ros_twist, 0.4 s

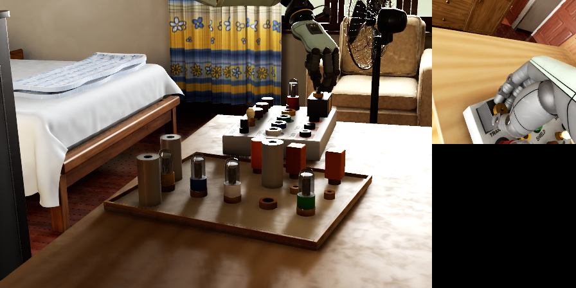R 681 357 115, 0 -1 -100, 63 -78 1, 16, tips 20 37 149, 32 71 150, 8 73 150, -14 52 67. Camera 911 -1252 433, -29 91 -28, 95 30 -2

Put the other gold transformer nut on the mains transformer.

twist: {linear: {x: 0.000, y: -0.001, z: -0.003}, angular: {x: 0.00, y: 0.00, z: 0.00}}
gripper: {position: 0.025}
thumb: {thumb_x: -0.002, thumb_y: -0.020, thumb_z: 0.001}
index: {index_x: 0.001, index_y: 0.017, index_z: 0.000}
middle: {middle_x: 0.000, middle_y: 0.016, middle_z: 0.001}
ring: {ring_x: 0.000, ring_y: 0.000, ring_z: 0.000}
